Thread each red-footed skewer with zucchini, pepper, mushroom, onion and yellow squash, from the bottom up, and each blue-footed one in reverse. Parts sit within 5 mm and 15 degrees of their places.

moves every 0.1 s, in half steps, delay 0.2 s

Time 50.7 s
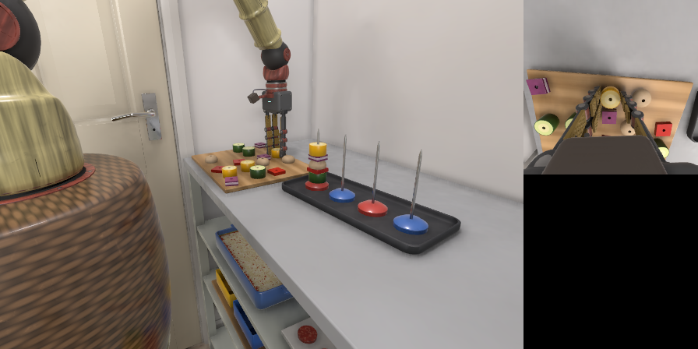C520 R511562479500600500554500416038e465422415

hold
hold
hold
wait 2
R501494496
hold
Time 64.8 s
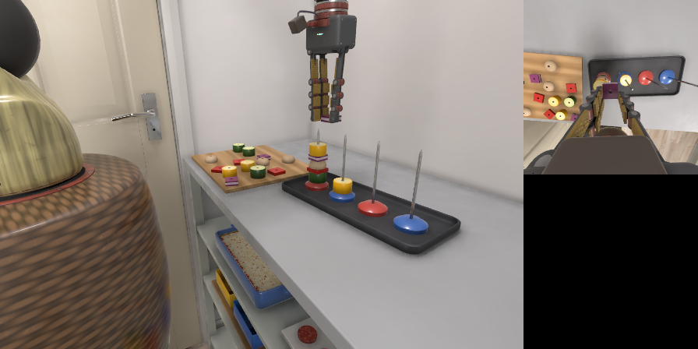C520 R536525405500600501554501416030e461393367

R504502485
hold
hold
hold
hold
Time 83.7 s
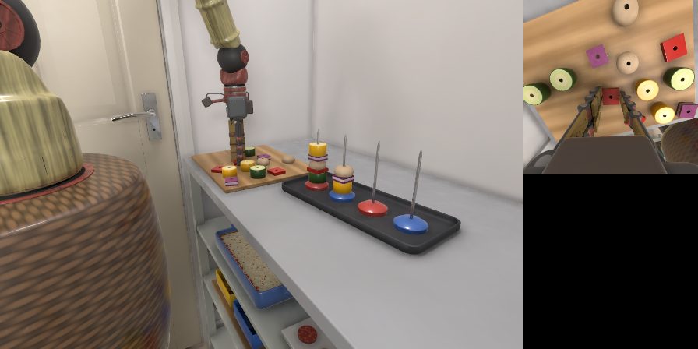C520 R482563465500600500518500402034e450410409

hold
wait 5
R501496496
hold
hold
hold
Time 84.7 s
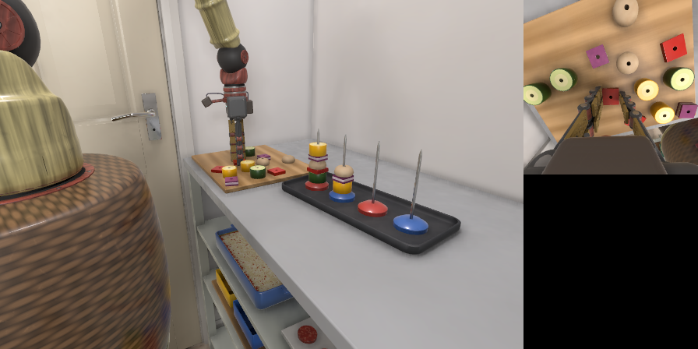C520 R482563465500600500518500402034e450410409

R500470497
R502442494
R516416480500498500500
R533414458500494500500
R552416444500490500500
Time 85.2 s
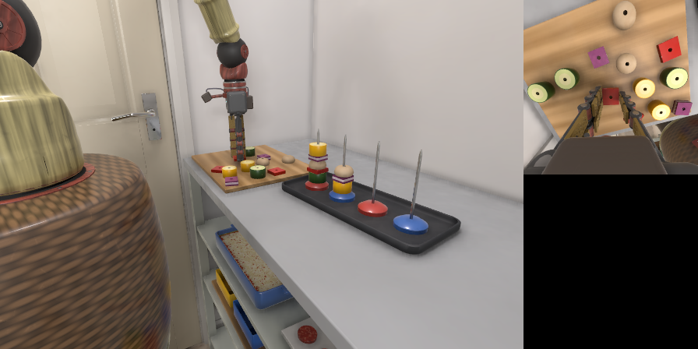C520 R482556464500600500518500402034e448404403

R562426434500488500500
R567436428497486500500
R570442425497484500500
R570446425498484499500
R571448423498486499500
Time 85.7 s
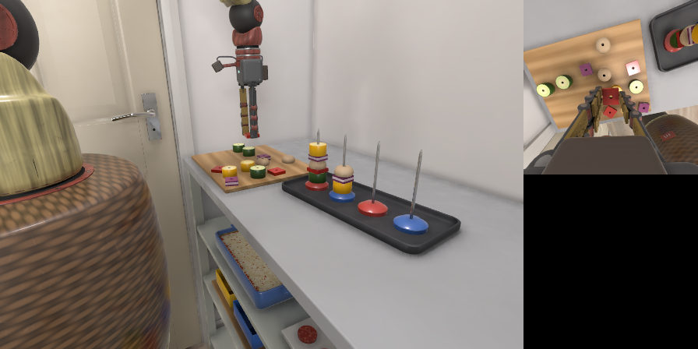C520 R496537449500600501528501404034e449395388

R573452420498486499500
R576458420498486499500
R579468417498484499500
R577478416498484499500
R578488414498484499500
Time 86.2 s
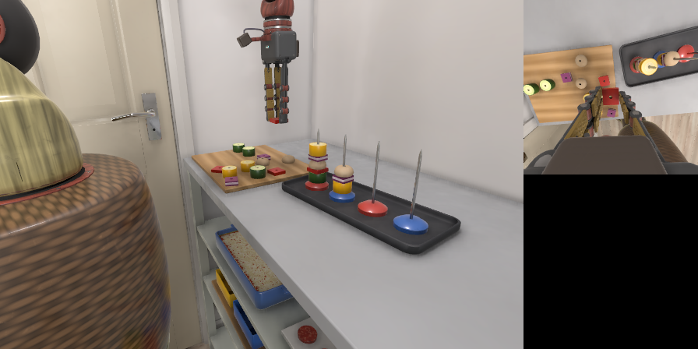C520 R514526430500600501540501408034e452391376

R580496415498486499500
R580502415498486499500
R576506417497488498500
R563508430497492498500
R547510448
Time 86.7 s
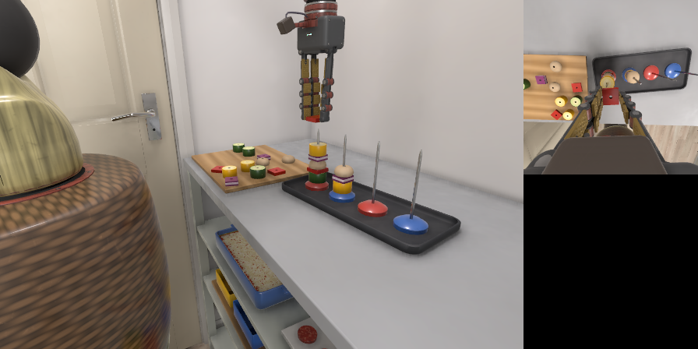C520 R534524409499600501551502414034e460392369

R525506471498498499500
hold
hold
hold
hold
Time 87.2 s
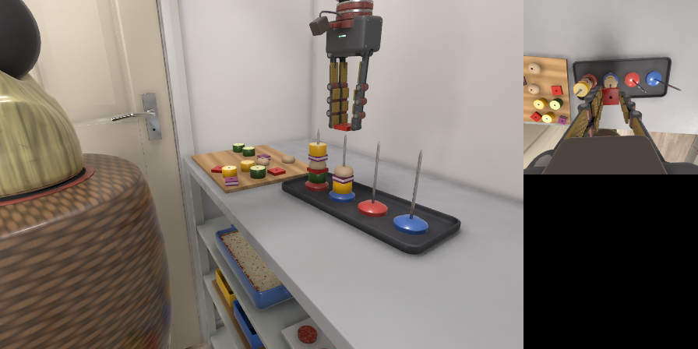C520 R542526400499600500554501416034e464394367

hold
R496498502
R496498502
hold
hold
R498506499
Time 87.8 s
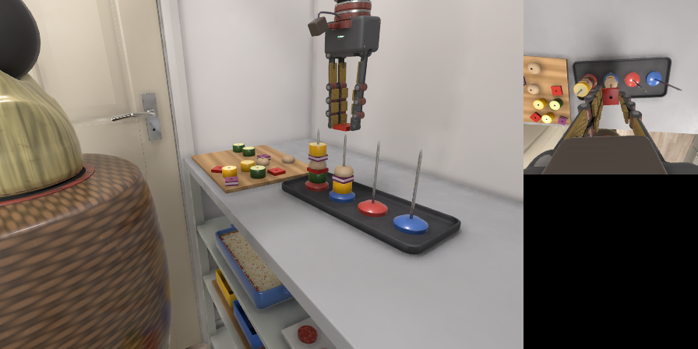C520 R542526401500600500554500416034e464394367

R498514499
R497518498
R497518500
R497526500
R497536500
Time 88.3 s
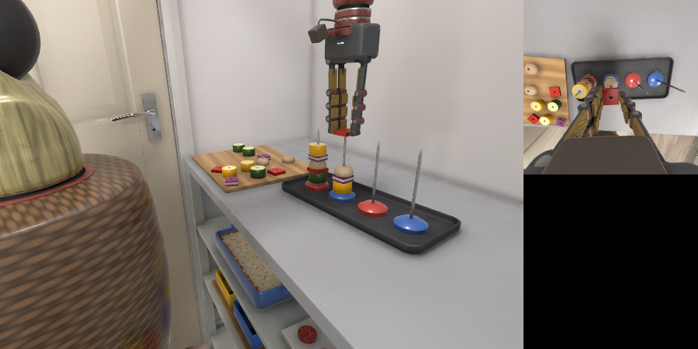C520 R542530401500600500554500416034e466395368

R497552498
R498562499500500500512
R498556499
R497540500
R497518500
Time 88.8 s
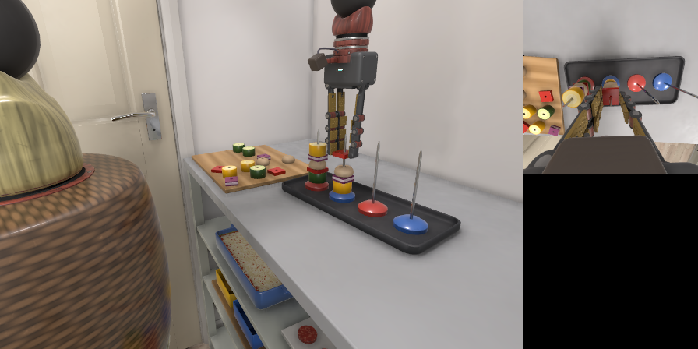C520 R542544401499600500554500416034e473401371

hold
hold
hold
hold
hold
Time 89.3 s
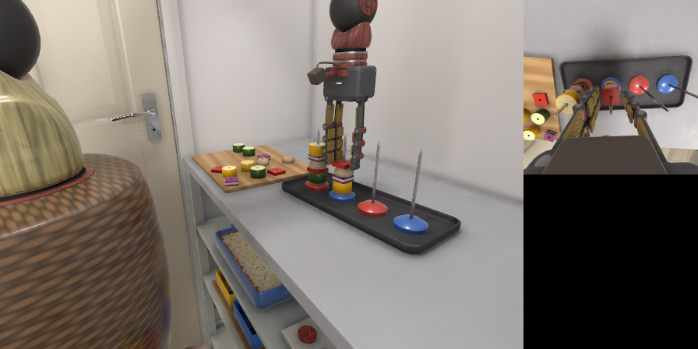C520 R542546401500600500554500416046e474402371

hold
R498470499
R497438500
R495404503
R487394513501502498506
R471408540500506500500
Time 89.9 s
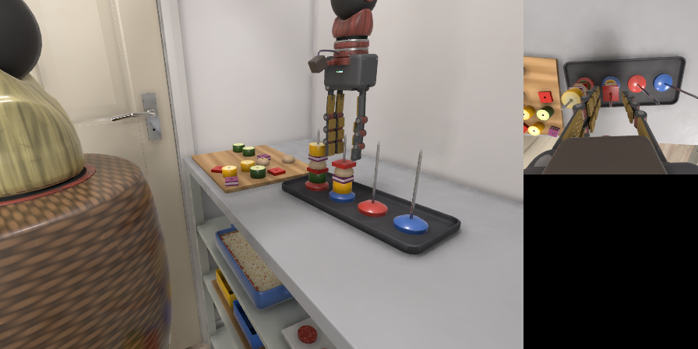C520 R542536401500600500554500416046e469398369

R453434570500510500500
R440466592499510502500
R436484600499512502500
R435498599502512501500
R435506599502512501500
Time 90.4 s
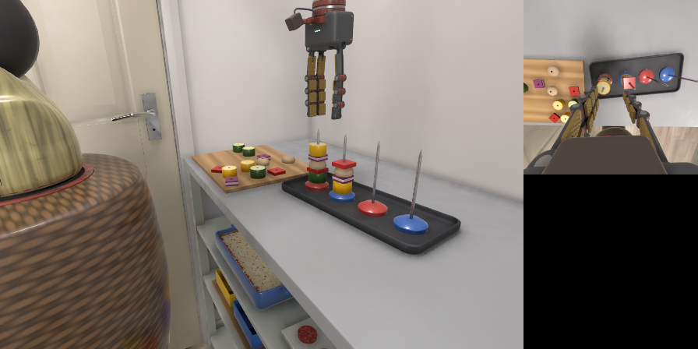C520 R531522418500600499547499412052e458392373

R434514596502512501500
R434520596502512501500
R438528594502512501500
R438532594502510501500
R440536592502510501500
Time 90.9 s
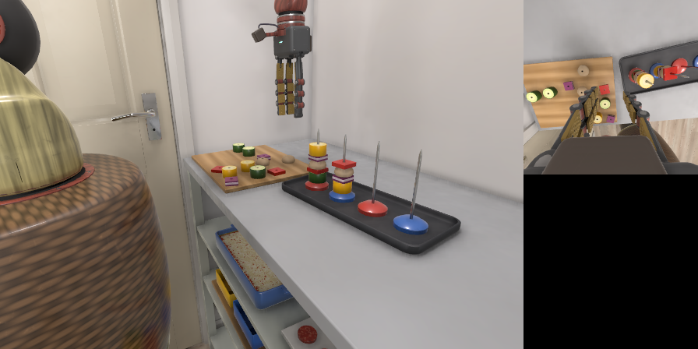C520 R517525441500600499538499408052e454394382

R440536592504512501500
R440536592504512501500
R438536591502512501500
R440536592502512501500
R441536591503512500500
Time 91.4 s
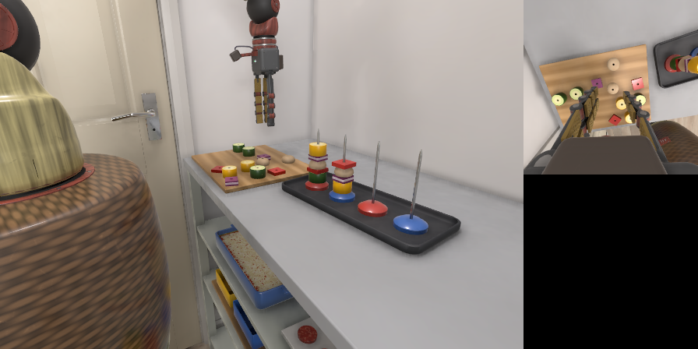C520 R502535465500600499529499404052e453400396

R441536591503512500500
R442538589503512500500
R442542589503510502500
R444546583503508502500
R456546565
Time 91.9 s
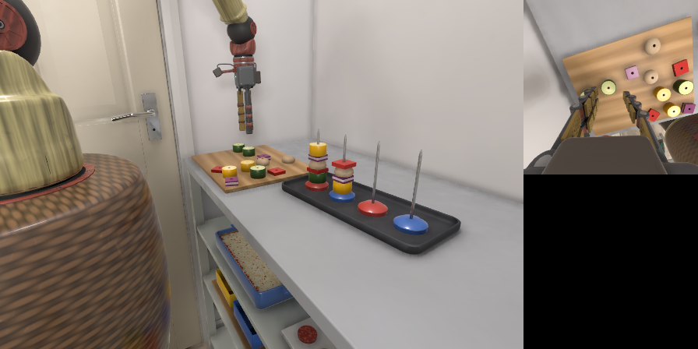C520 R485546491500600499517499402052e448412416

R471540543503504500500
R487524520
hold
hold
hold
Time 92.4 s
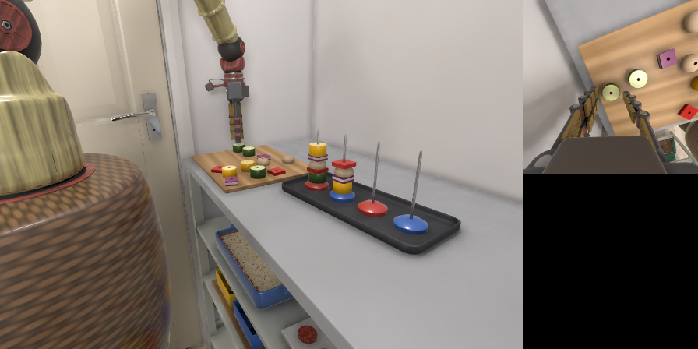C520 R478555502500600499514499401052e447420424

hold
hold
hold
R502496497
R504496495
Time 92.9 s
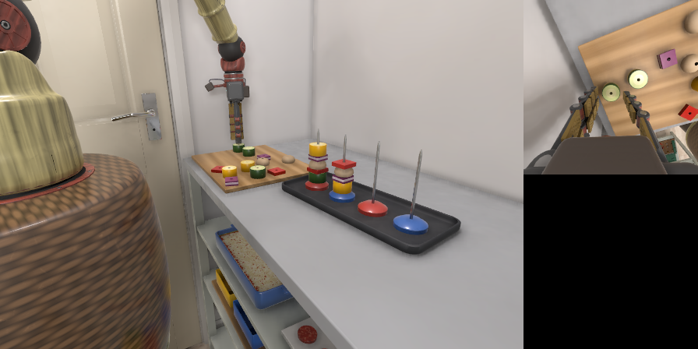C520 R478555502500600500515500401052e447420424

hold
hold
hold
R498510496
R498524496500500500484
R498534496
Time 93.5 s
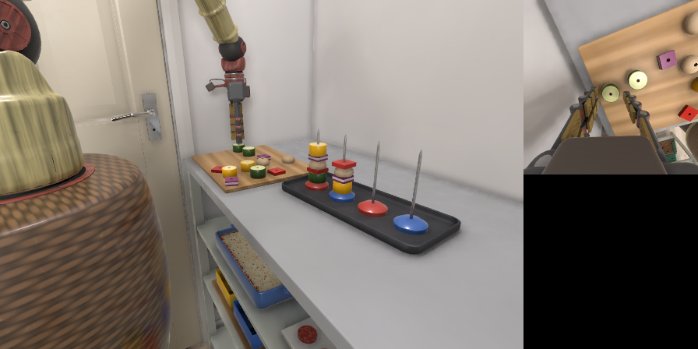C520 R479555502500600500515500401052e447420424

R500530500
R500518497
hold
hold
hold
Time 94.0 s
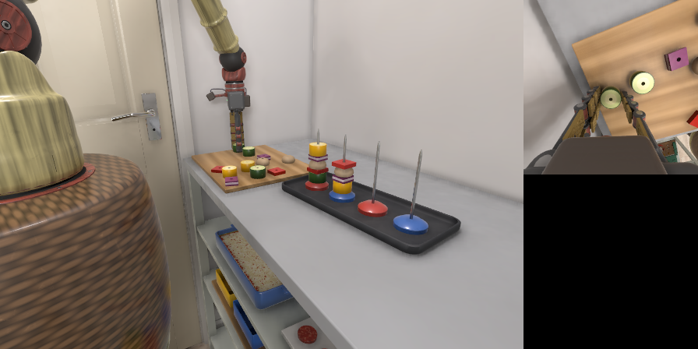C520 R479562502500600500515500401040e448424427

hold
R501496498500500500496
hold
R500496497
hold
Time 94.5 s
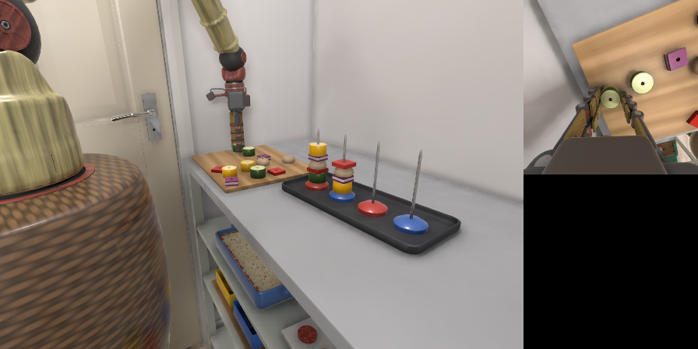C520 R479562502500600500515500401038e448424427

hold
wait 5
R501468496
R503438490
R518414471502498501500
R533418442500496500500
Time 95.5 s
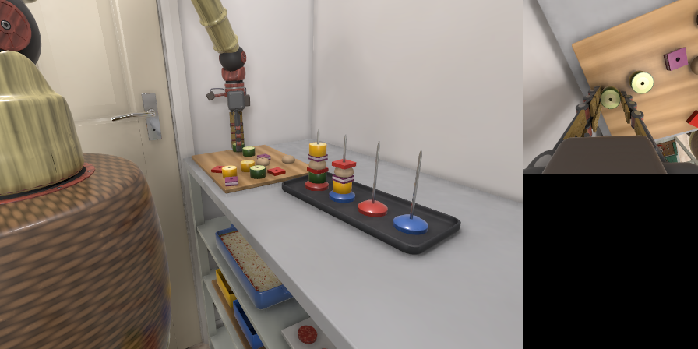C520 R479559501500600500515500401038e447420424

R549428422500492500500
R556442409497488500500
R559454406497488500500
R560460405497488500500
R560464402498486499500
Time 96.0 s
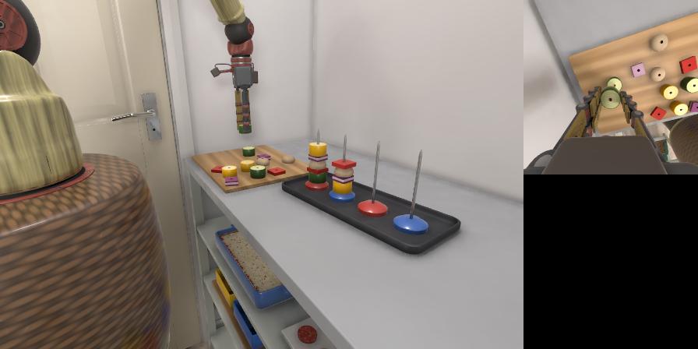C520 R489541485500600501521501402038e450407409

R561464400498486499500
R561464400498488499500
R561462400498488499500
R563464402498486499500
R563464402497486500500
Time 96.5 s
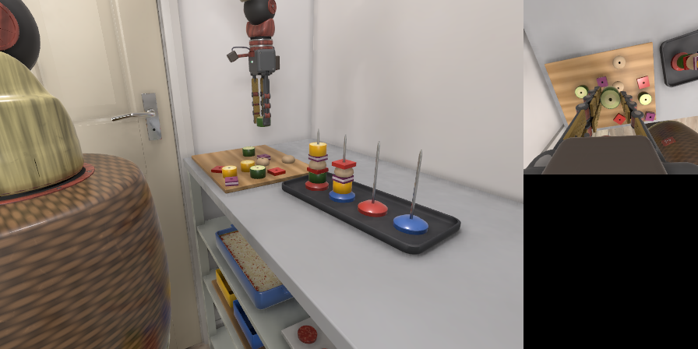C520 R504532461500600501531501405038e452398393

R563466402497488500500
R564470400498488499500
R562478399498486499500
R563484397498486499500
R565490398498488499500
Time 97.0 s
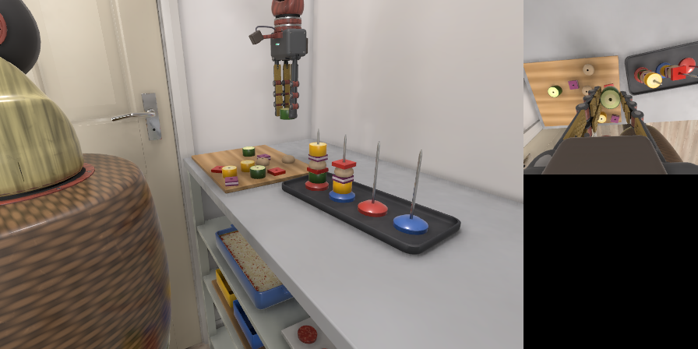C520 R519525437500600501542501409038e455393379

R565496398498488499500
R563502397497488498500
R561506400497488498500
R551508416
R538510436
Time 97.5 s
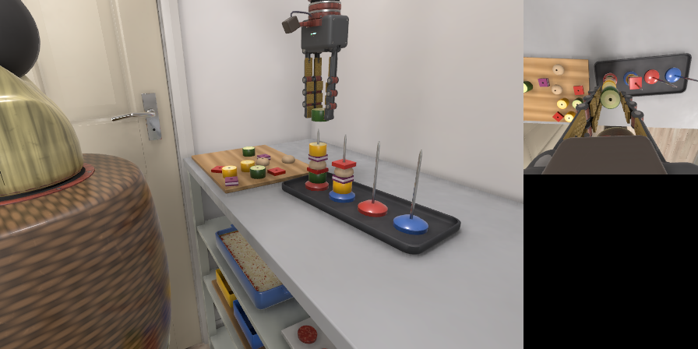C520 R535524411500600501552501414038e460393369

R520506465
Re519500505
hold
hold
R498498499
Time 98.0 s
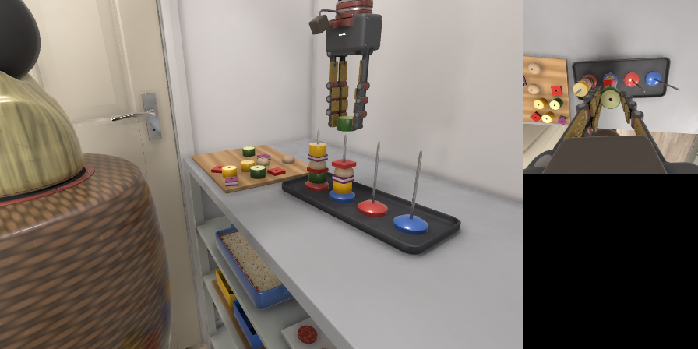C520 R542525400500600500554500416038e464393367

R498498499
hold
R496498502
hold
hold
